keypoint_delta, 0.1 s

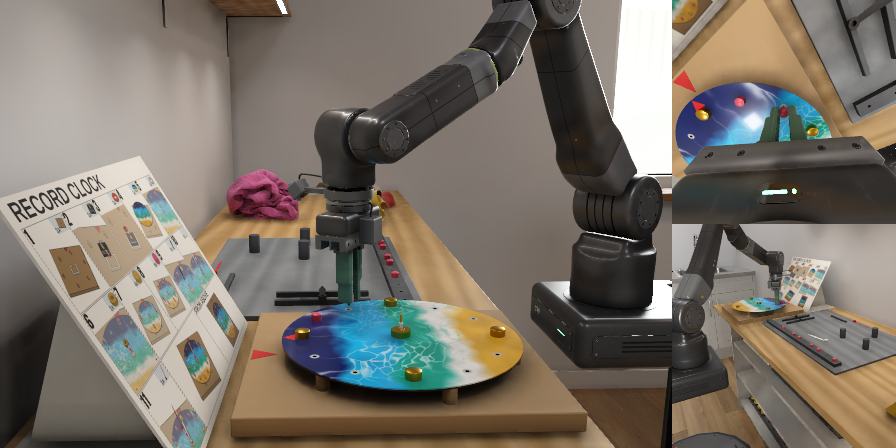R 18 272 877, 0 100 0, 47 0 88, 13. Base. Camera 344, 0 19 98, 100 0 0

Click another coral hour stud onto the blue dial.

R501507500503499508494500491 B500500500
